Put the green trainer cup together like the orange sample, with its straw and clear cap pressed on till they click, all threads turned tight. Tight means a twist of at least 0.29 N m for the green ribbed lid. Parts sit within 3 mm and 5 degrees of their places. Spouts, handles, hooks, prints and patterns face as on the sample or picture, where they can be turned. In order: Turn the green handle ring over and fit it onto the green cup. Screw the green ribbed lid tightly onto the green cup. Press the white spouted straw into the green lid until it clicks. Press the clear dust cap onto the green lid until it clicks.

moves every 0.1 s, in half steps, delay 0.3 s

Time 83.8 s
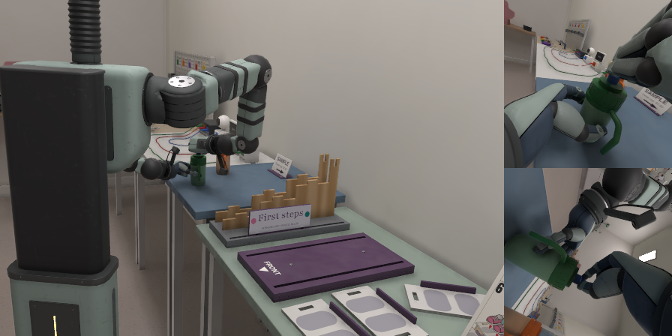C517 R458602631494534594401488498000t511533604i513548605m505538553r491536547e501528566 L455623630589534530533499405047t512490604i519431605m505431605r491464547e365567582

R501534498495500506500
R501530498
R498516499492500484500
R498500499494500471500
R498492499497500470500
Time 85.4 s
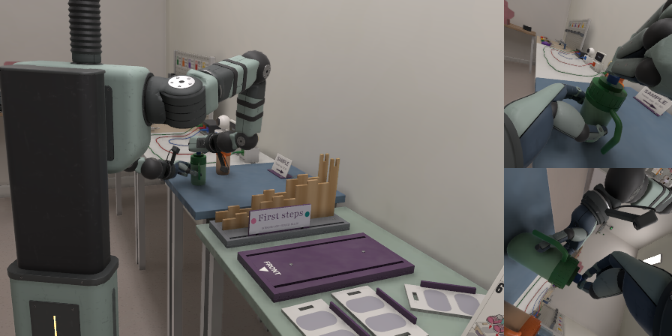C517 R458601631496535593400494498000t511534604i513549605m505538553r491536547e500525566 L456623630589534530532499405047t513491604i519431605m506431605r491464547e365567582

Rt500500499
Rt500498499i500503499 Li500514498m499516496
R499492492t500492500i499507499m500499502r500499502
R498482486t500491500i499508499m500499503r500499504
R499470477i499504500m500499506r500500505
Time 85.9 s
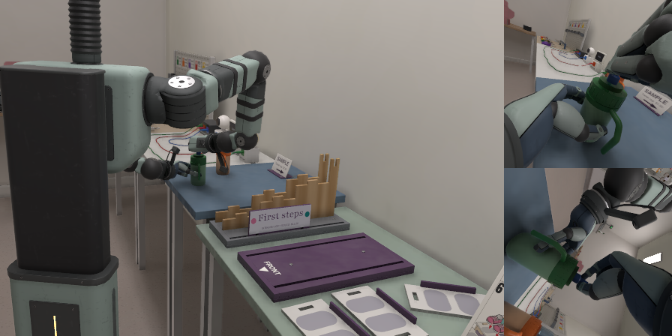C517 R458601631496536593400493499001t512531604i513551606m505538553r491536547e500525566 L455623630589534530532499405047t513491604i519431605m506431605r491464547e365567582

R502462474t501497501i500500501m500500504r501499505
R509466484499504502500m500500502r501499504
R515476496496508502500i500498500m500500502r500499504
R510488500r500499503
R503494500m500501503
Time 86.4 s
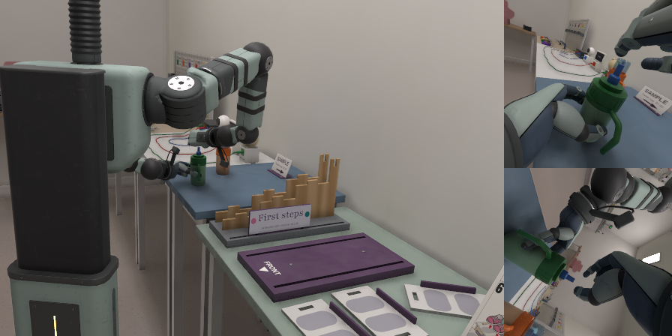C517 R458594626497536593400493499012t512523604i512558606m505537558r491535552e501520563 L455623630589534530532499405047t512491604i520431605m505431605r491464547e365567582

Rm500500502
Rm500500502
hold
Rt500496500i500505501m500500504
Rt500486502i501515502m499503519
Rt500475501i503525501m498522537
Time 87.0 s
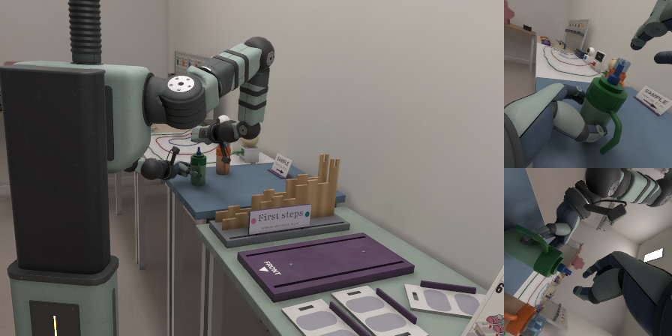C517 R461592627499538593400492502011t513523605i513556605m505537561r492533556e502516561 L455623630589534530532499405047t512491604i520431605m505431605r491464547e365567582

Rt500471498i505527498m497541539
Rt500478497i505519497m501550526
Ri505510497m502533508
Ri503504499m502519501
Rm501507499
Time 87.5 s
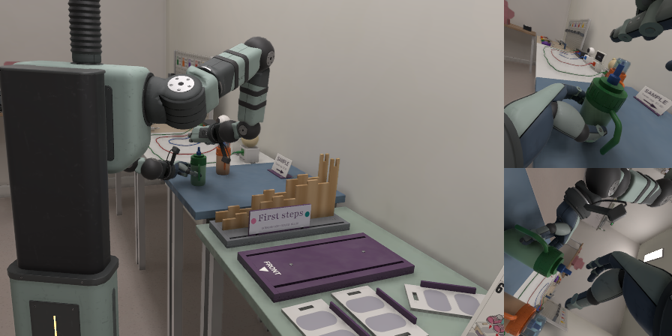C517 R461592627499538593400492502062t512498605i516583606m503562602r492533556e502516561 L455623630589534530532499405047t512491604i520431605m505431605r491464547e365567582

Rt500501500i501499500m500498500
R501494498496504502500t500505502i500494501m500491500
R508490499493508503500t500508501i500491501m500488500
R522484501488516506500t500508501i500490500m500490500
R539480504483522510500i500496500m500496500
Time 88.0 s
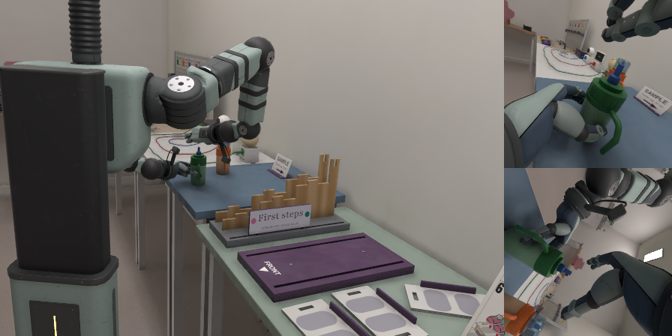C517 R461592627499538593400492502081t512490603i520587605m505587605r492533556e502516561 L455623630589534530532499405047t512491604i520431605m505431605r491464547e365567582

R560480506479526509500t500505500i500497500m500497500e508464469
R577482509479528509500t500505500i500498500
R593486511479528509500t500505500i500497500
R601492511479528509500i500499500m500498500
R602498512479528509500t501513500i500494500m500493499r500500498
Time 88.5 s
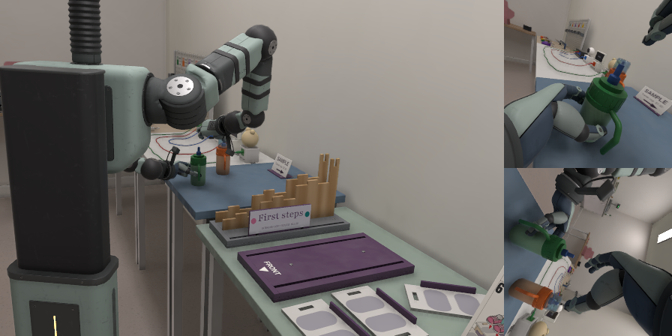C517 R472589628512552585403487522064t513500605i520577606m505576605r492533556e503509556 L455623630589534530532499405047t512491604i520431605m505431605r491464547e365567582

R602504512479526509500t500503500i500499500m500499500r500501500 Lt504470493
R604508514481524509500t500499500m500502500
R603512511481524509500r500500501
R602516512481524509500
R601520511481524509500i500501500
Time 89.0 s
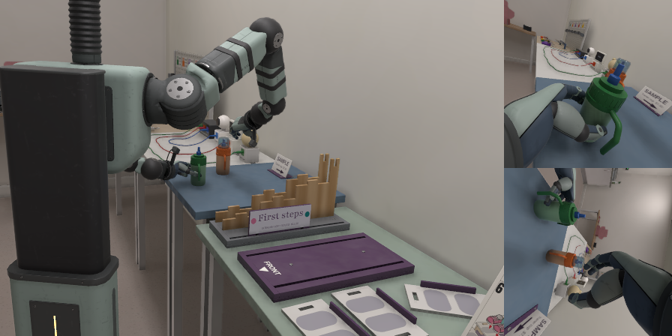C517 R500589632526569568413485548050t513509605i520572606m505571605r492534555e506504549 L455623630589534530532499405047t513491604i520431605m505431605r491464547e365567582

R598530512480526508500
R595536512479528509500
R588544512479528509500
R579554510479528509500
R560562509479528509500
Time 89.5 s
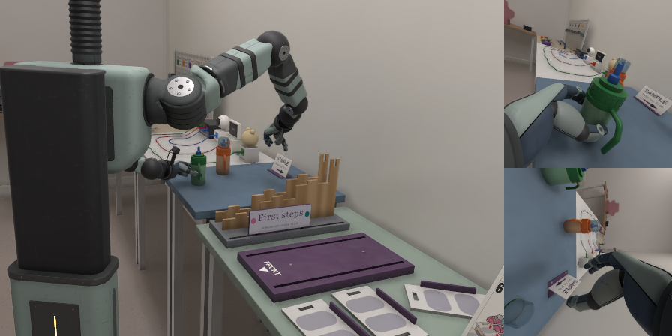C517 R529596635533582546428490569058t513504605i520574606m505575605r492534556e511512550 L456623630589534530532499405047t513491604i520431605m505431605r491464547e365567582

R542562506481524509500
R520544502489514505500
R504524498497506500500
R495510496
R495504496
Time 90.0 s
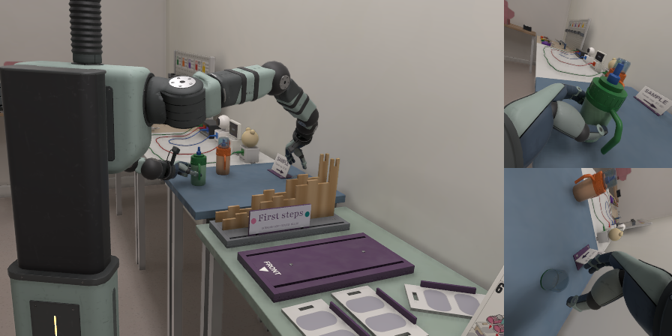C517 R547614637533592520448500585058t513504605i520574606m505575605r492534556e513534557 L456623630589534530533499405047t513491604i520431605m505431605r491464547e365567582

Lt502470493
hold
hold
hold
hold
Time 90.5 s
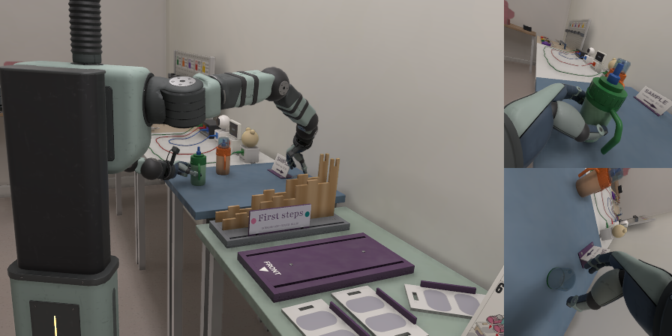C517 R547616637533592520448500586058t513504605i520574606m505575605r492534556e513535557 L455623630589534530532499405047t513491604i520431605m505431605r491464547e365567582

hold
R494496498
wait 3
R497516498
R495536496
R495542496
R498536496t500501500m500498500
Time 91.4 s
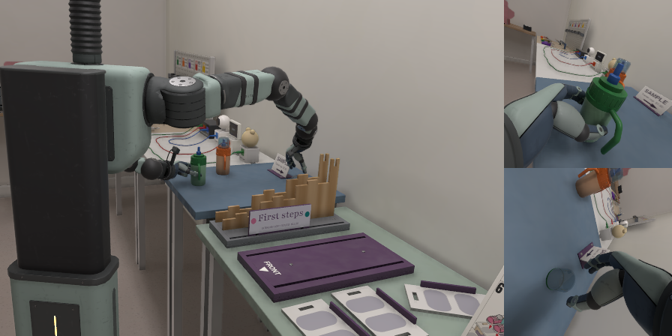C517 R547615637533592521448500585058t513504605i520574606m505575605r492534556e513535557 L455623630589534530532499405047t513491604i520431605m505431605r491464547e365567582

R498526496t500504500i500496500m500495500
R498518496
R495508496t500504500m500495500
Rt500504500i500496500m500495500
Rt500504500i500496500m500495500
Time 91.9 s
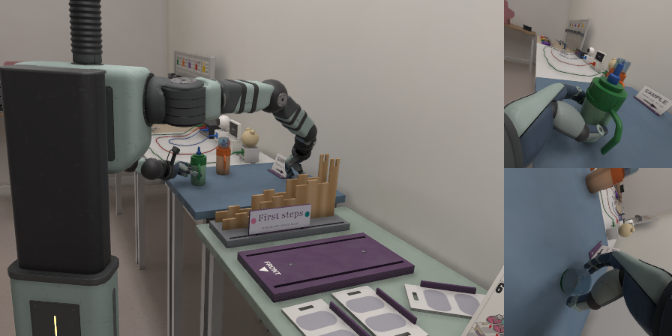C517 R547625637533592520448500586056t513505605i520574606m505573605r492534556e512544558 L456623630589534530532499405047t513491604i520431605m505431605r491464547e365567582

Rt500504500i500496500m500495500
Rt500504500i500495500m500495500
Rt500504500i500495500m500495500 Lt501470493
Rt500499500i500495500m501500500
Ri500494500m500501500
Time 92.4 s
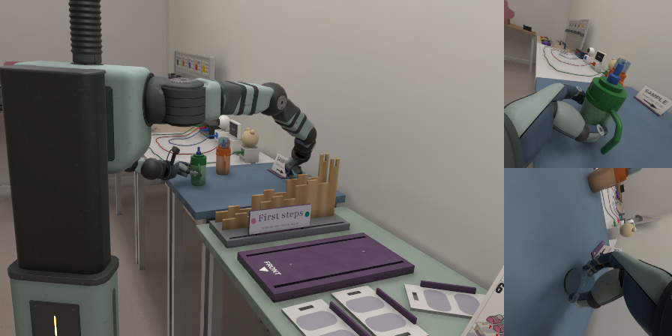C517 R547627637533592520448500586043t513511605i520568606m505566605r492534556e512545558 L455623630589534530532499405047t513491604i520431605m505431605r491464547e365567582

Rt500506499i500497499m500497499
R497488498t501517498i500495499m500492498r500500498
R495476496
R482456497500496500500t501513498m500494498r500500497
R465438497500492500500t501514498i499494499m500493498
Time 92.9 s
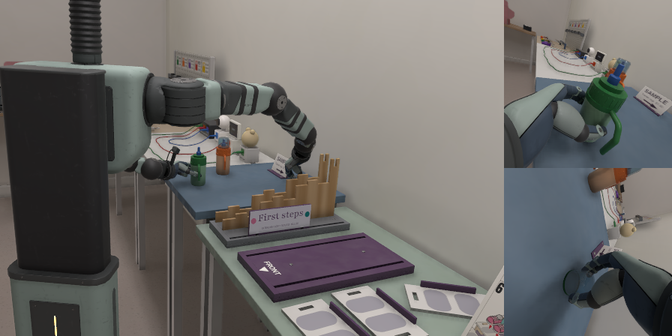C517 R547627637533592520448500585041t513510605i520562606m505564605r492534556e512545558 L455623630589534530532499405047t512491604i520431605m505431605r491464547e365567582

R440428494500490500500t501516497i499492499m499492498r500500498e491414496
R421430490500490500500r500500498
R408436490500490500500r500500498
R404442492500490500500t501517497i499492498m500491498r500500498
R401448493499492502500t501519496i499491498m500490497r500500498
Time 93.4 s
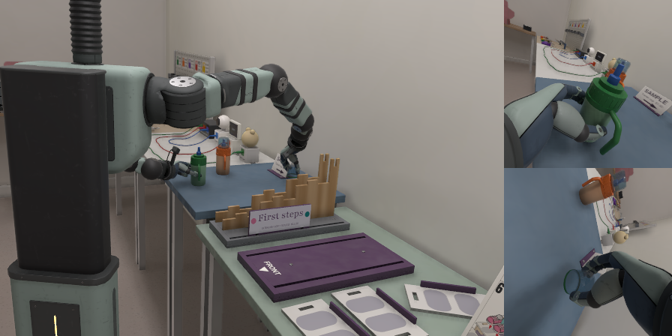C517 R537613637532592523443499582037t513513605i520563606m505563605r492534552e510525557 L456623630589534530532499405047t512491604i520431605m505431605r491464547e365567582

R400452492499492502500t501521496i499490498m500489497r500500498
R400456492500492500500t501523495i499489498r500501498 Lt504470493i498514498
R399458493500492500500
R397460492498490499500r500501499e457458498
R395464491498490499500
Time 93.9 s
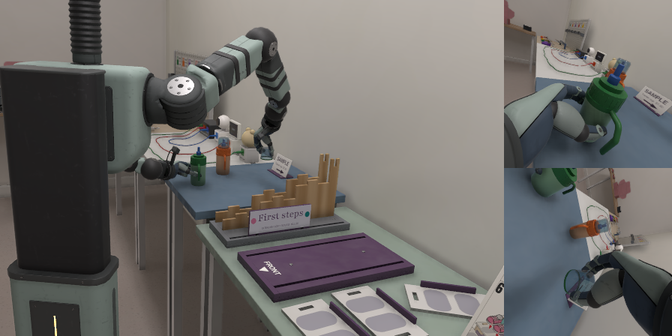C517 R511599635529592525436499577037t513513605i520563605m505563605r492534549e499505556 L455623630589534530532499405047t512491604i520431605m505431605r491464547e365567582

R393468491499492502500
R391474493499490502500r500501499
R394480492500490500500
R393486491500488500500
R397504492500486500500
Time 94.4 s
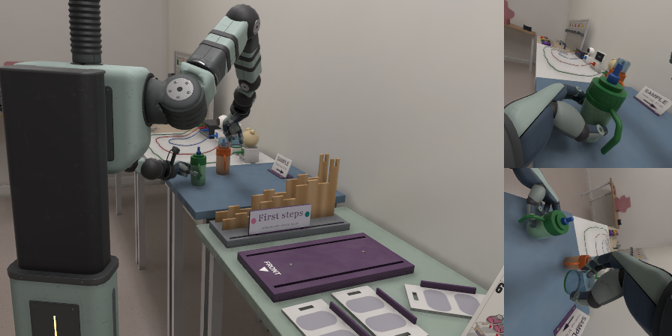C517 R486590633528592527431500572037t513513605i520562605m505563605r492535548e489496555 L456623630589534530532499405047t513491604i519431605m505431605r491464547e365567582

R411522493500486500500 Lt501470493
R445536494500490500500
R481536499
R498528499
R502516497
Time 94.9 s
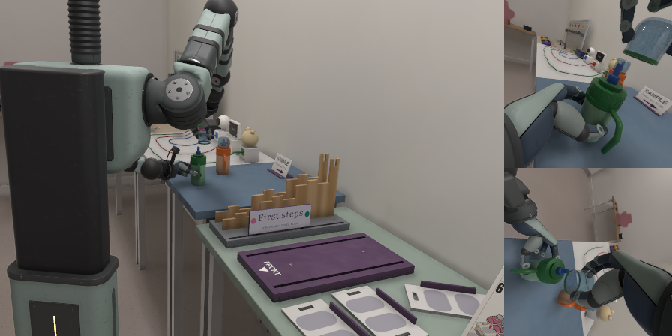C517 R459590632525592530423500564037t513513605i520562605m505563605r492536547e476492558 L455623630589534530532499405047t513491604i519431605m505431605r491464547e365567582

R501506496
R498502496
hold
hold
hold
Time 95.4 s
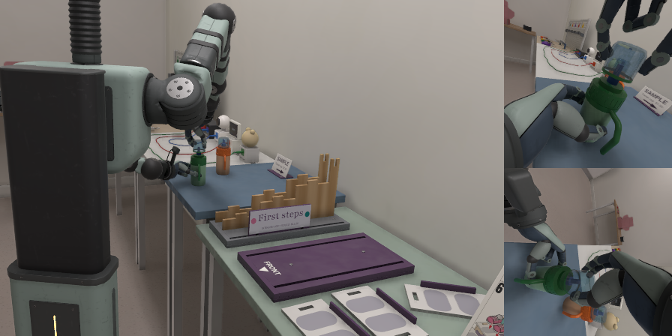C517 R457596632524592530422500562037t513513605i520562605m505563605r492536547e475496561 L456623630589534530532499405047t512491604i519431605m505431605r491464547e365567582

hold
R500498500t503523495
R500500500
hold
R500498497
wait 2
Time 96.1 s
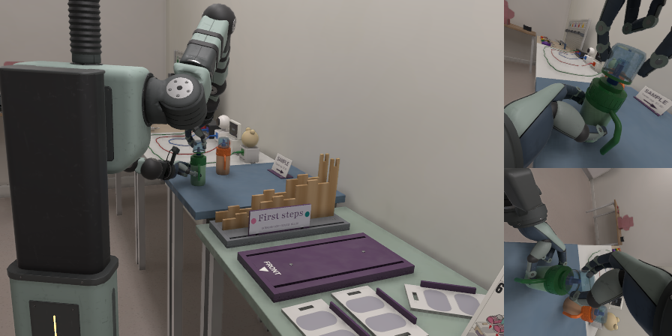C517 R457597632524592530422500562037t514513605i520563605m505563605r492536547e475497562 L455623630589534530532499405047t512491604i519431605m505431605r491464547e365567582

R493504500489500492500
R488508503479500485500
R488508503484500488500
R494508498
R502506494
R506502492
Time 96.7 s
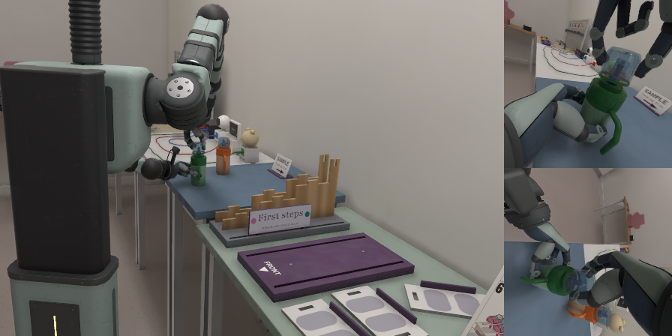C517 R456599632531593521422512562037t514513605i520563605m505563605r492536547e469497563 L455623630589534530532499405047t512491604i519431605m505431605r491464547e365567582

R506500492509500509500t501523495
R506500492514500518500
R504504495512500514500
hold
R497502498
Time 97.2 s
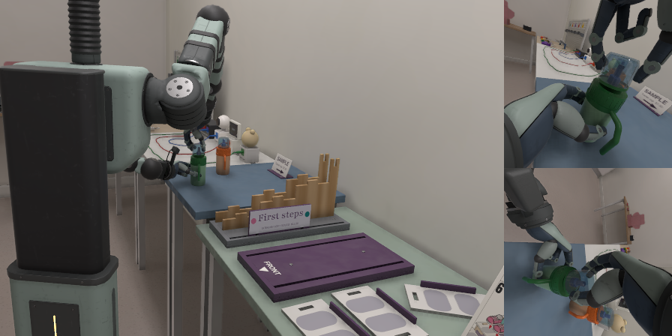C517 R456600631527593524422506562037t514513605i520563605m505563605r492536547e471498563 L455623630589534530532499405047t512491604i519431605m505431605r491464547e365567582

hold
R497498498
hold
Rt501527493i498487497m500487496
R498504499499502502500t502533489i498484495m500484494
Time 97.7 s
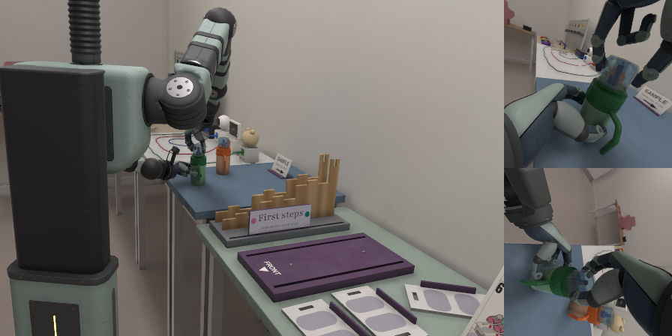C517 R457600631523593528422501562037t513513605i520563605m505563605r492536547e476499563 L455623630589534530532499405047t512491604i519431605m505431605r491464547e365567582

R498510499t502534489i498483495m500483494
R498514499t503536488i498481495m500481494 Lt504470493
R500518497
R501524498
R501528498
R502528497
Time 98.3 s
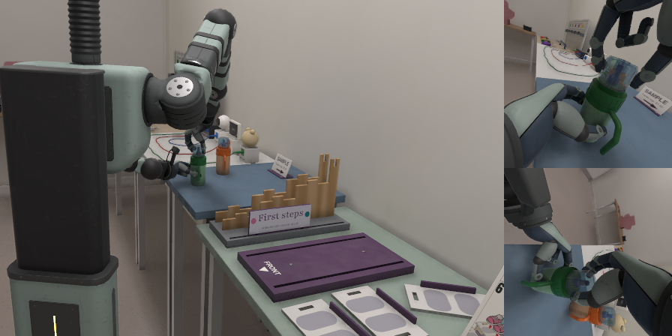C517 R456601632522593528422500563036t512513605i519562605m506562605r492536547e476500564 L455623630589534530533499405047t512490604i519431605m505431605r491464547e366567582

hold
R505516496
R505502496
R504498498
R502494497
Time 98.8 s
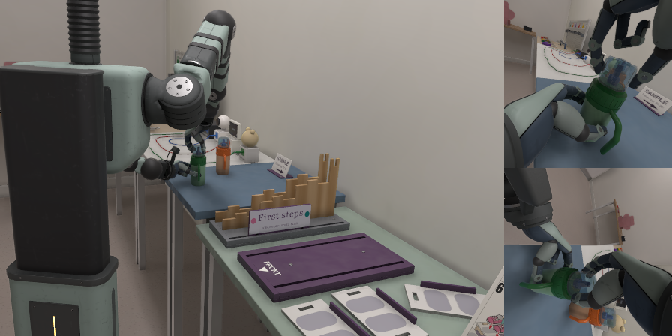C517 R456602632522593529422499563036t509512604i519560605m506561605r492536547e476501565 L455623630589534530533499405047t512490604i519431605m505431605r491464547e366568582

R501492496
R501494496
hold
hold
R500506497t504541485i498480494m498480492
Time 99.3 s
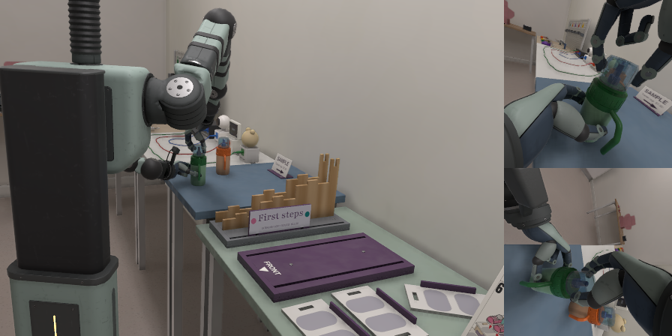C517 R457601632522594527422500563036t511512605i520561605m506562605r492536547e476499563 L455623630589534530532499405047t513491604i519431605m505431605r491464547e365567582

R500514497t505543482i498478493m498478491
R500518497t505544482
R500524497
R502530497m501478491
R502536497t508544481
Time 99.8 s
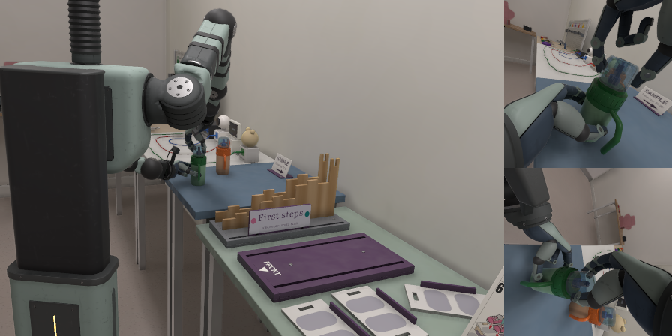C517 R456601632522594528422500563036t511513604i520561605m504562605r492536547e476500564 L455623630589534530533499405047t513491604i519431605m505431605r491464547e365567582

R504536498
hold
R507518497
R507504497e510502500
R507496497e511498495
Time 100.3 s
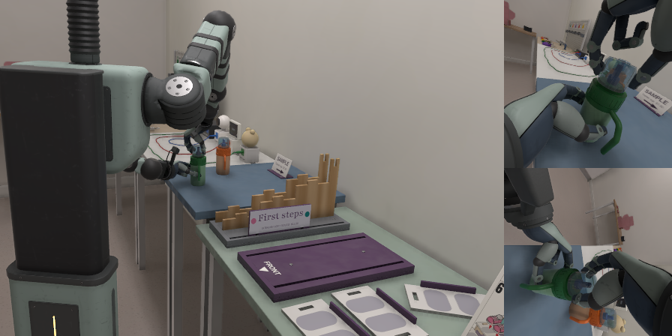C517 R456602632522593529422499563036t508511604i520559604m506561604r492536547e475501565 L455623630589534531533500406047t512490604i519430605m505431605r491464547e366568582

R505490496e504494495
R504490495
hold
R498494496t506544482 Lt502470494
hold
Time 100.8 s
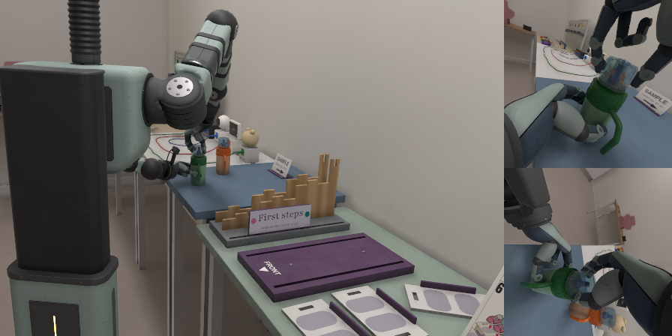C517 R457601632522594527422500563036t510512604i521560605m506561605r492536547e477500564 L456623630589534530532499405047t513491604i519431605m505431605r491464547e366567582

hold
hold
R500498497t504535489i498484495m498483494
R500500497t501513499i499494499m499494499
Rt500499500i500501500m501500500
Rm501501500
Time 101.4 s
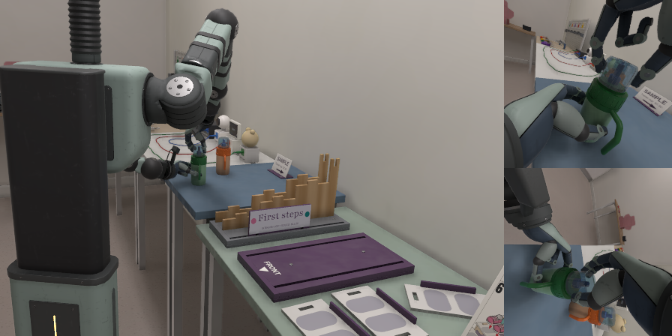C517 R457601632522594527422500563036t510512604i521560605m507562605r492536547e477500564 L456623630589534530532499405047t513491605i519431605m505432605r491464547e366567582

Ri500501500
Rt500500499m500501500
Rt500498500i500502500m500502500
Rt501495500i499506500m500506500r500499502
R498496499t502494500i499511500m499510499r500499504 Lt501477496i500510499m500512497
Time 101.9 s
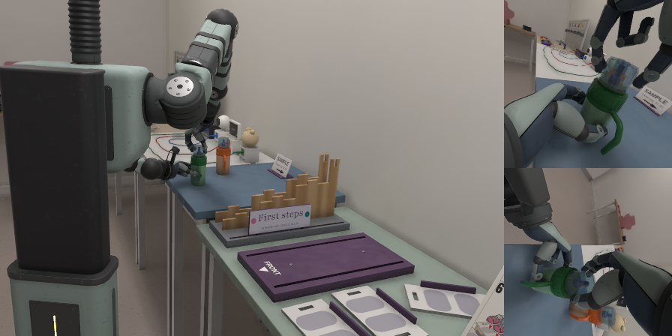C517 R457601632522594527422500563042t510510604i521563605m507565605r492536547e477500564 L455623630589534530532499405047t513491605i519431605m505431605r491464547e365567582

R498492499i499511500m499509500r500499504 Lt500492500i500504500m500504500
R497486498t501498500i499506500m499505500r500499505 Lt500501500i500499500m500499500
R498476496t501500500i500501500m499500500r500499505
R498464496t501501500i500499500 L500498497502500501500i500499500m500499500
R498456496 Lt501500500i500499500m500499500
R494450491 Lt500502500i500497500m500497500
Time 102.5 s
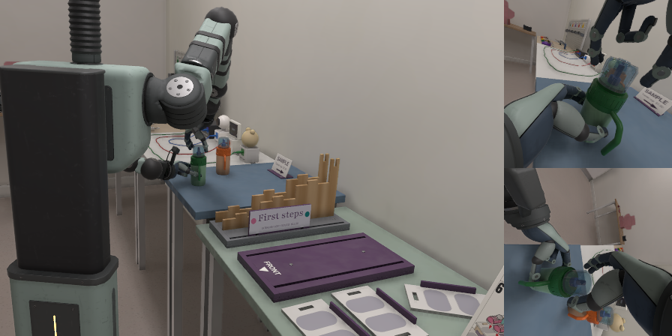C517 R457599632522594527422501563058t512504604i520574605m506574605r492534552e477499563 L455623630589534530533499405050t512493605i520430605m505430606r491464547e365567582

R489444477 Lt500507500i500493500m500493500r500501502
R485442462 L497498498t500509500i500491500m500491500r500502505
R483446455 L492494494t500506500i500494500m500494500r500502506
R483452455 L483492493t500502500i500498500r500501505
R485466467 L471488489t500499500r500500504
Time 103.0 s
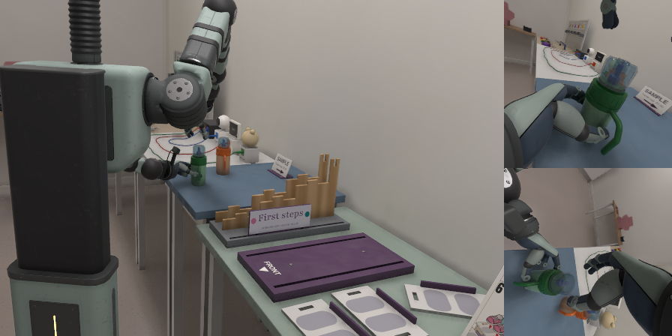C517 R455585627522594527422500563056t513505604i520573605m505573605r492534555e475488553 L455623630589534530533500405063t513499605i520423605m505424606r491465549e366567582

R491478479 L461484486
R494490491 L455482484
L452480485
L445472484
L438464487
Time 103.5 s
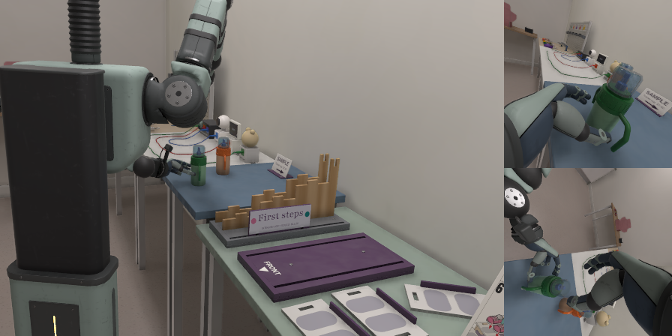C517 R452577620522594527422500563056t513505604i520573605m505573605r492534555e474481545 L447620627589535531533500405067t513500605i520421605m505421606r491466555e359562585

L434456492
L439452495
L454462499
L471474499
L488488499
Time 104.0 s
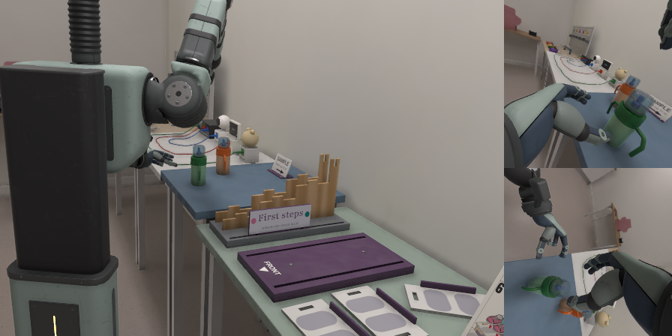C517 R452577620522594527422500563056t513505604i520573605m505573605r492534555e474481545 L431610625589535531533500406067t513500605i520421605m505421606r491466555e346551587

hold
hold
L500498497
hold
hold
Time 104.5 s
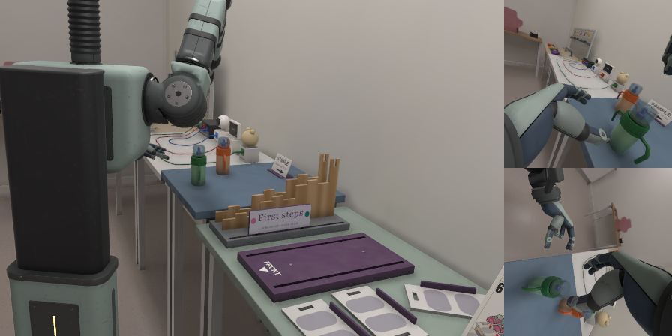C517 R452577620522594527422500563056t513505604i520573605m505573605r492534555e474481545 L428607625589534531533500405067t513500605i520421605m505421606r491466555e342547586

L500500497
hold
hold
hold
hold
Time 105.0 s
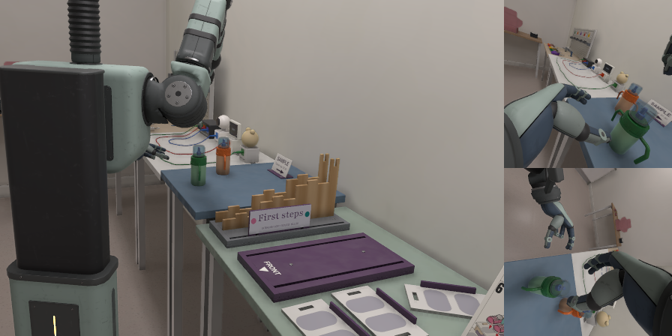C517 R452577620522594527422500563056t513505604i520573605m505573605r492534555e474481545 L428607625589534531533500405067t513500605i520421605m505421606r491466555e342547586

hold
hold
hold
hold
hold
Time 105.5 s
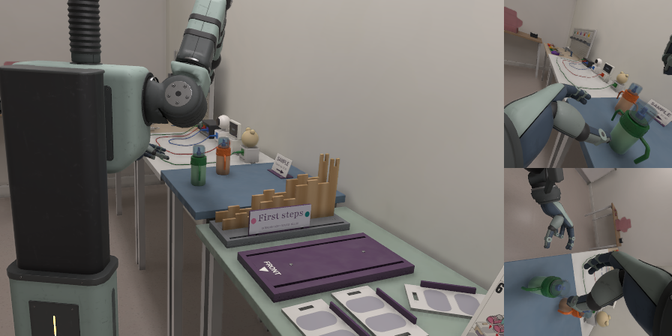C517 R452577620522594527422500563056t513505604i520573605m505573605r492534555e474481545 L428607625589534531533500405067t513500605i520421605m505421606r491466555e342547586

done
